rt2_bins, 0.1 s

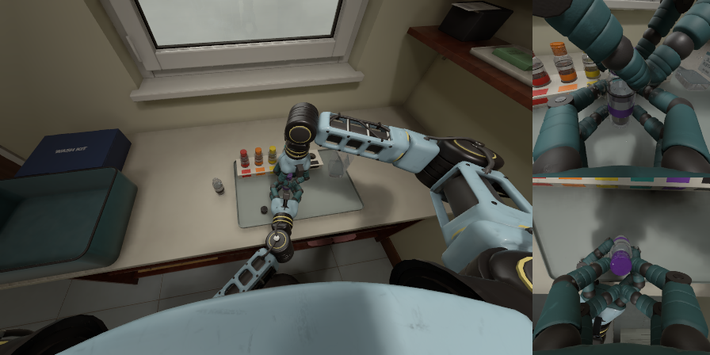R 416 -131 130, 0 0 -100, 5 -100 0, 18, tips 19 -17 130, 19 17 130, -19 5 126, -19 -5 126. L 433 -129 72, 94 -30 -19, -30 -95 1, 25, tips 19 21 131, 19 -20 130, -19 -22 131, -19 20 131. Base. Head -8 56. Camera 123 -12 604, 55 -8 -83, -14 -99 0

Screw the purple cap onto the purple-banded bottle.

0 128 128 128 128 128 128 249 128 128 128 128 128 128 128 128 128 128 128 128 128 128 128 128 128 128 232 128 128 128 128 128 128 128 128 128 128 128 128 128 128 128 128 128
